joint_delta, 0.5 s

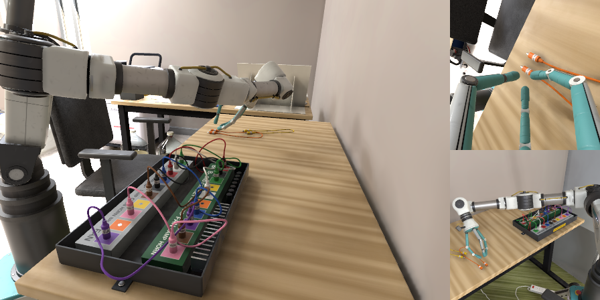R joints 95 4 -73 24 -70 106 -112, 668 71 46, -49 48 -73, 52 -51 -68, 22, tips 0 -17 200, 15 8 199, -15 9 199. Torso joints 153. Base. Camera 186 -887 346, 44 82 -36, 89 -46 2

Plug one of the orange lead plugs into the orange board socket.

R467494503521504472510499t500500500i501501500m500499500 B500500500
